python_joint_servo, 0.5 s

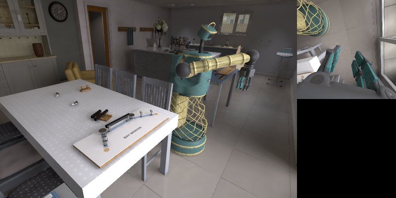R joints 121 66 80 113 110 102 -18, 621 -358 1086, -1 1 -100, 92 -40 -1, 44. Torso joints 537. Base. Camera 918 -1694 1483, -64 66 -40, 71 70 2
arm.servo_j([2.108, 1.150, 1.402, 1.966, 1.911, 1.788, -0.322])
arm.gripper.move(0.044)
torso.move(0.537)
base.move(0.000, 0.000, 0.000)

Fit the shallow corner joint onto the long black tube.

arm.servo_j([2.107, 1.151, 1.401, 1.966, 1.911, 1.787, -0.323])
base.move(-0.123, -0.008, 0.140)
